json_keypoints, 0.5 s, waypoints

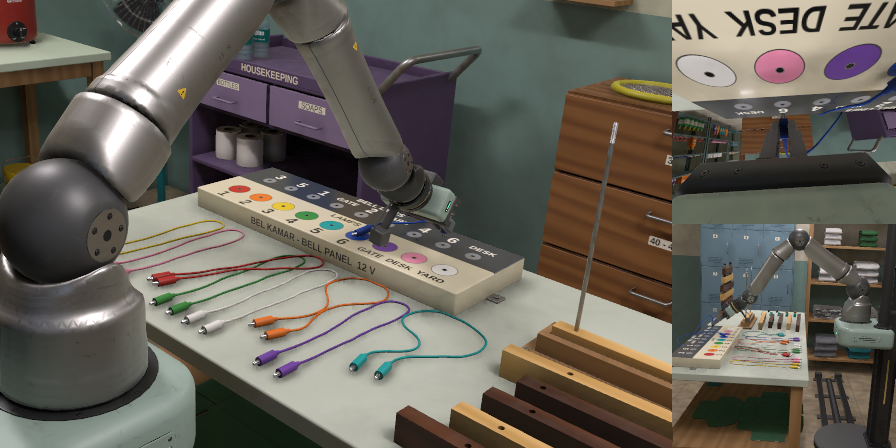R 747 44 82, 79 2 -62, -4 100 -1, 11. Camera -323 -643 573, 70 60 -37, 67 -74 6
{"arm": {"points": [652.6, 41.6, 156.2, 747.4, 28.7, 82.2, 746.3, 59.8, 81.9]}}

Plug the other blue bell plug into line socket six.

{"arm": {"points": [651.0, 41.7, 153.0, 747.2, 34.7, 80.9, 746.5, 54.7, 80.8]}}
